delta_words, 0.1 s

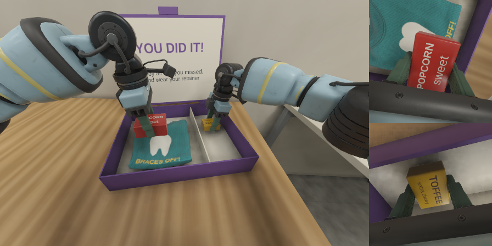R 114 330 418, -17 99 -2, 14 0 -99, 52. L -96 222 274, 13 99 1, 14 -1 -99, 57. Base. Head 3 38. Camera 367, 0 62 79, 100 0 0

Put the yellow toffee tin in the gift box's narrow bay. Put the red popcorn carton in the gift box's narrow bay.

R down 3 tipaway 0 close 1 L right 0 close 2 B500500500
